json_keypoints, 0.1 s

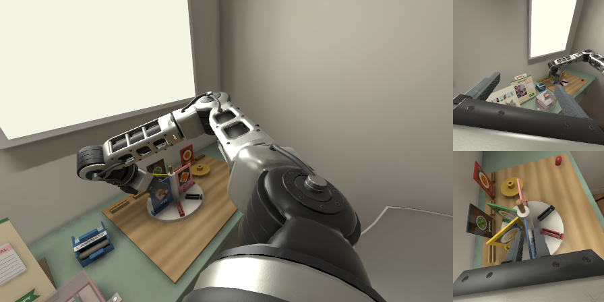R 416 -429 115, -16 -65 -74, -97 24 0, 22. L 304 240 439, 60 -79 -11, -79 -57 -22, 110. Base. Head -70 28. Camera 71 -86 474, 29 -83 -47, -94 -33 0
{"right": {"points": [435.8, -351.1, 203.6, 436.8, -434.4, 114.7, 395.9, -424.3, 114.7]}, "left": {"points": [231.6, 335.0, 451.6, 252.3, 202.9, 424.2, 355.1, 277.0, 452.9]}, "base": [0.0, 0.0, 0.000], "head": [-1.229, 0.494]}

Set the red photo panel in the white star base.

{"right": {"points": [435.7, -351.2, 204.0, 436.7, -434.5, 115.0, 395.9, -424.4, 115.0]}, "left": {"points": [231.7, 335.1, 451.7, 252.2, 203.0, 424.3, 355.1, 277.0, 453.0]}, "head": [-1.227, 0.495]}
